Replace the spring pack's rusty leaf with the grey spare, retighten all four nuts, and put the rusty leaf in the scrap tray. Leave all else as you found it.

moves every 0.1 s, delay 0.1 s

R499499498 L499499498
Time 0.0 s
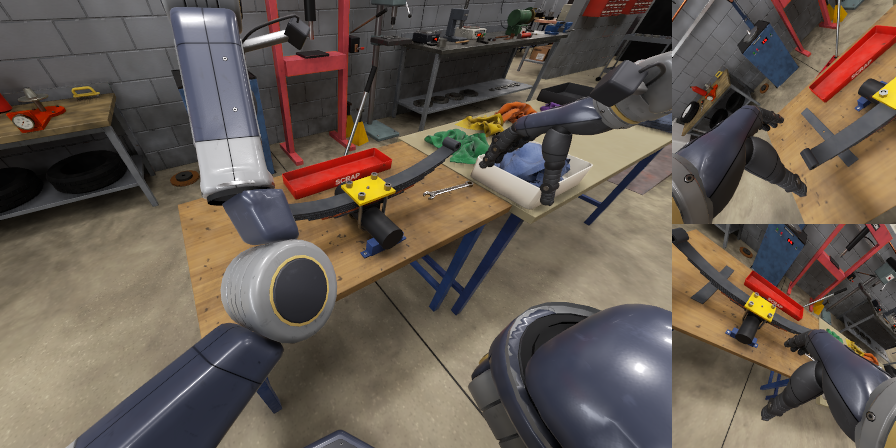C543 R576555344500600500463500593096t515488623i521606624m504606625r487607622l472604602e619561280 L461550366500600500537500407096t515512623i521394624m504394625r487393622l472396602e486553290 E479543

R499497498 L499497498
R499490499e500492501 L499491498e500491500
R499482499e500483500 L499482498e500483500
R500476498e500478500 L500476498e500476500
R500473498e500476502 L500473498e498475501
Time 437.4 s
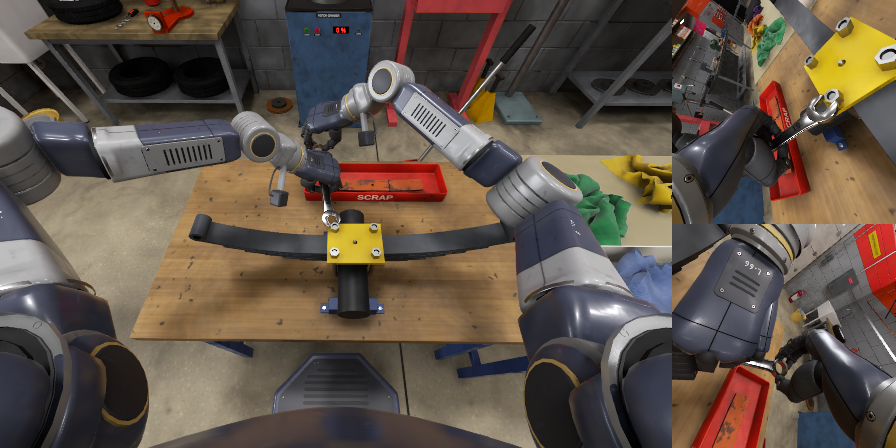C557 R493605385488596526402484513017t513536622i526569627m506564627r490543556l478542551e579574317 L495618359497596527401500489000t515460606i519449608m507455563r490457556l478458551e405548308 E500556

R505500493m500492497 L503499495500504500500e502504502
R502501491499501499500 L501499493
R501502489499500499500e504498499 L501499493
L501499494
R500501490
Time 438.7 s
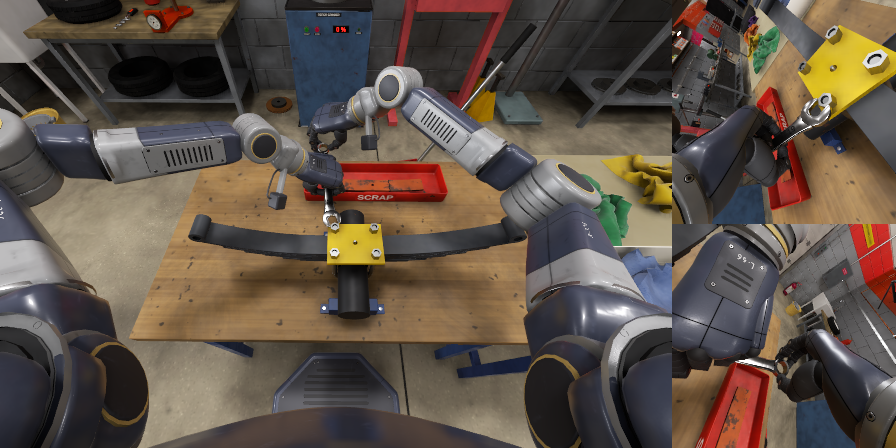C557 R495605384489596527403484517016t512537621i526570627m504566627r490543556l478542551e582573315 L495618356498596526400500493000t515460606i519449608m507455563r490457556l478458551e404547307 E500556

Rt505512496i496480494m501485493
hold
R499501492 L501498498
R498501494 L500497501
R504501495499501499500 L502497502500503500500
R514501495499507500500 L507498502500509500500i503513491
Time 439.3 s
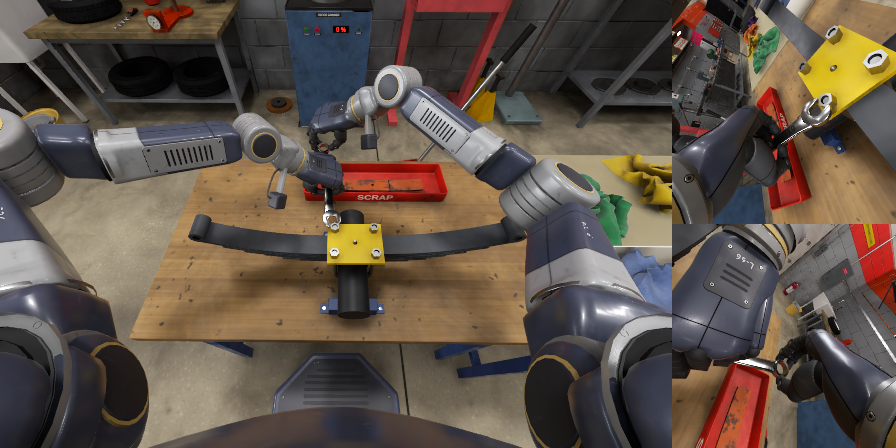C557 R495605385489596527403484517017t512535622i525568627m505564626r490543556l478542551e582573316 L495618357498596526400500493000t515459606i519449608m507455563r490457556l478458551e405549308 E500556

R521501495499511500500 L511498501501513500500i503512492
R524501494499512500500 L512498500500513500500e509515507
R523501493499513500500t505515495m501488495 L512498499500513500500i503513491e512512509
R522501491499513499500 L512498498500514500500i503512492e514513509
R521501490499513499500e518496490 L512498497500514499500i503513491e514513508
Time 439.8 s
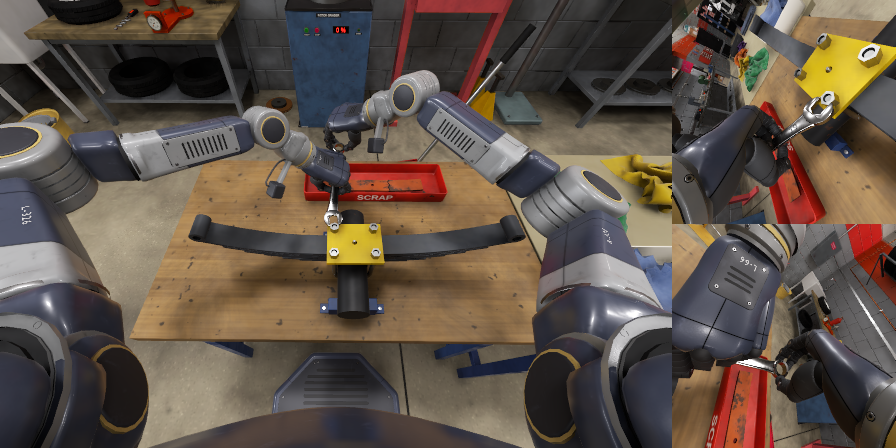C557 R507605385495596528409484539017t512534622i525568627m505564626r490543556l478542551e592573310 L501618358504596526402500517000t515460606i519449608m507455563r490457556l478458551e409556312 E500556

R520500489500513500500e518495489 L511498497500513499500t504488493i502511492
R520500488500512500500 L511498497500513500500t504487492i503513490
R520501487499512500500 L511498496500513500500t504489493i502510492
R515500490499510500500 L508498498500510500500i502510493
R505499496 L503496502m500500501
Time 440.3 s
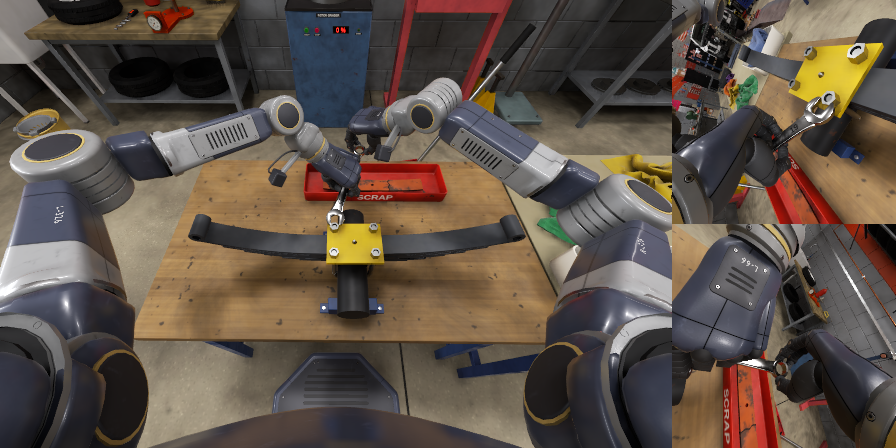C557 R520605382502596529422484560017t513534622i525568627m505563626r490543556l478542551e601571305 L507618358511596524409501542000t515460606i520450608m507455563r490457556l478458551e416561316 E500556

R499496503 L500493505500501500500t504488493i502511492
R498492507t503517494i497483495m500490495 L499490508
R499488507t502514495i497486496m500493497 L500488508
R500485504t501511497i497488497m500495498 L501485504i502510492
R501487501 L500487501
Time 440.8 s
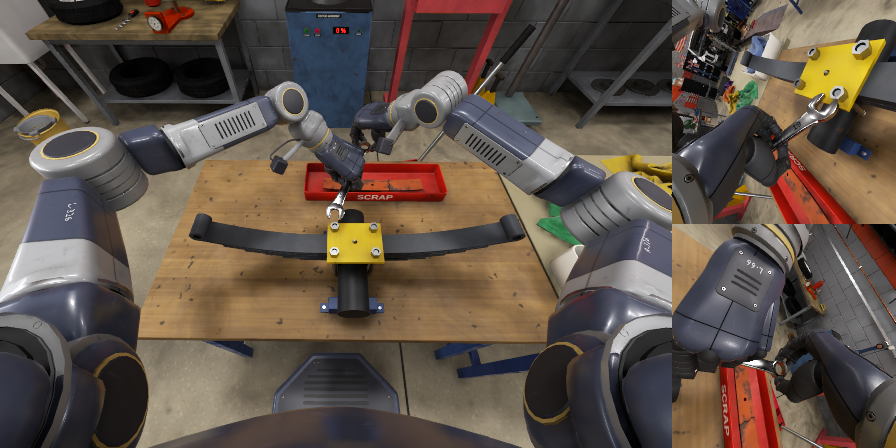C556 R521601384503596528423485562017t513533623i526567627m505562626r490543556l478542551e600569307 L509614362512596524410500544000t516460606i520450608m507455564r490457556l478458551e419559318 E500556

R500493500 L499493499
Rt502512496 Li502511492
Lm500500499
L500499499
hold
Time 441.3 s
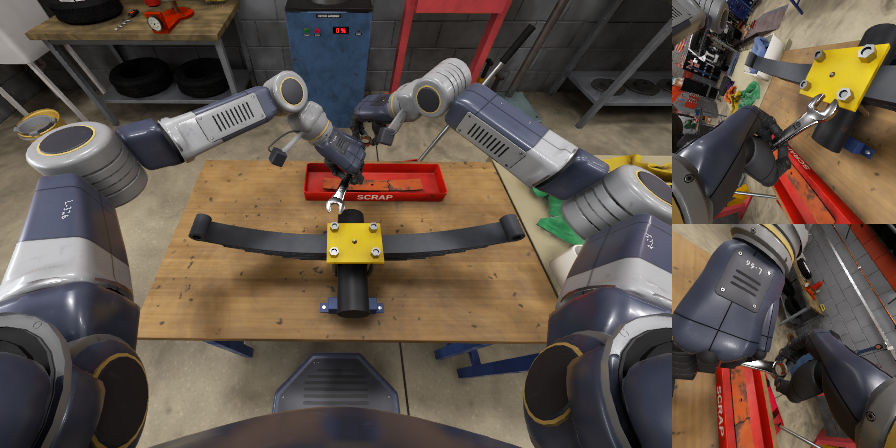C556 R521598385503596528423485562018t513532623i525567627m505562626r490543556l478542551e599568307 L508611362512596524410500544000t516460606i520450608m507455563r490457556l478458551e419559318 E500556

hold
R500499498
L499499499
L498500500
hold
Rt501513496i498489497m501496498
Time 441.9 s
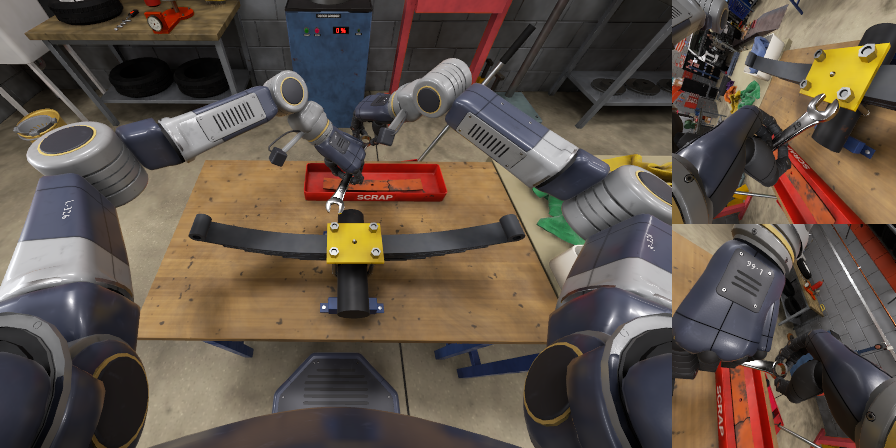C556 R521598385503596528423484562018t513532623i525567627m505562626r490543556l478542551e599568307 L508611362512596524410500544000t516460606i520450608m507455563r490457556l478458551e419559318 E500556

hold
hold
R506507496501503499500t501514496i498488497m500495498 L505508498502503499500e505503502
R512514493502505497500t501516494i498487496m500494497e508503493 L509516496503505498500
R508514492502503498500t501514496i498488497m500495498e506504494 L506515494
